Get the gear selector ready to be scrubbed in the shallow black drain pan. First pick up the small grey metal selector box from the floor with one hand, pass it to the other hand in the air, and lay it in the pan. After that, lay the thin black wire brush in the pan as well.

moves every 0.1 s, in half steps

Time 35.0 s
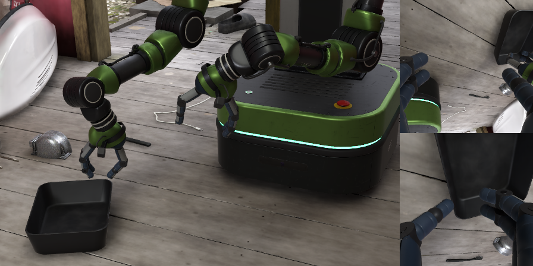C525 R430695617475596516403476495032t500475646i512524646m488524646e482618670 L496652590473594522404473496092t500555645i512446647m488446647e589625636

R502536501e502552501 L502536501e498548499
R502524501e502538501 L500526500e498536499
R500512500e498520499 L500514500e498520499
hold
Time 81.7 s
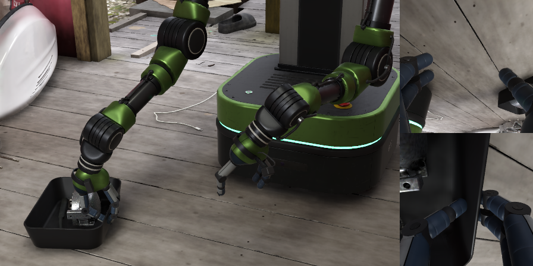C525 R432721605524597502597476506000t500493644i512510647m488507646e483623666 L517688585484594529411499455082t500550645i512451647m488451647e599636641

hold
Ri500478488m500485493
hold
hold
R498494499
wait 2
R500496500t500510496i500488495m500492497
Rt500501500i500499500m500499500
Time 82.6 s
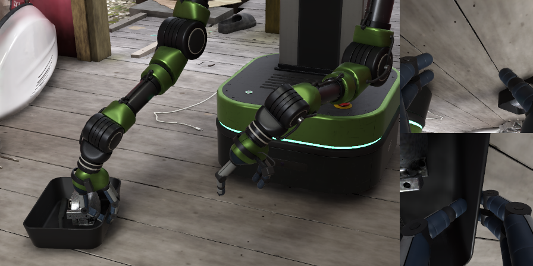C525 R432720605524597502597476506000t500492644i512510647m488507646e483623666 L516688585484594529411499455082t500550645i512451647m488451647e599636641

Rt500499500i500501500m500501500
Rt500498499i500502499m500503499
Rt500497499i500503499m500503499
Rt500491500i500507499m500509500
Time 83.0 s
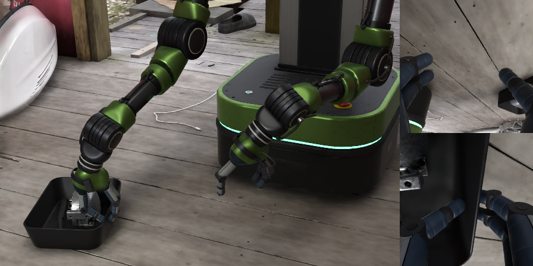C525 R432720605524597502597476506006t500489644i512514647m488510646e483623666 L517688585484594529411499455082t500550645i512451647m488451647e599636641

Rt500484501i500515499m500516500
Ri500512499
Rt500491501i500507500m500509500
hold
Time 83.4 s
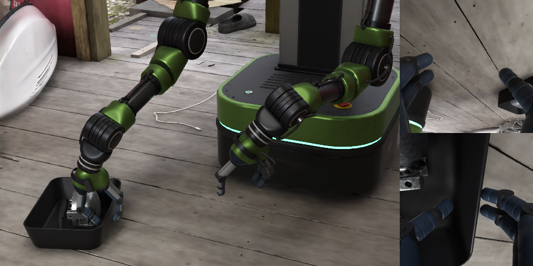C525 R432720605524597502597476506033t500475645i512526646m488524646e483623666 L517688585484594529411499455082t500550645i512451647m488451647e599636641

R502490501
R502476501
R500454500
R500430500
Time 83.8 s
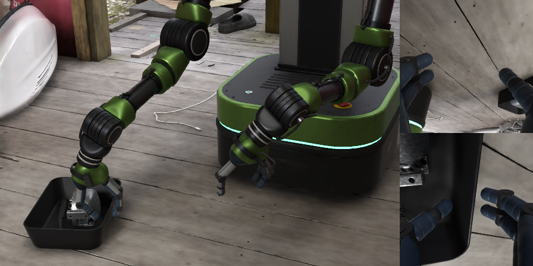C525 R432717605524597501597476506035t500474645i512526646m488525646e485625668 L517689585484594529411499455082t500550645i512451647m488451647e599636641

R502412504496500502500
R504400505491500506500
R506402509481500514500
R510408511472500522500
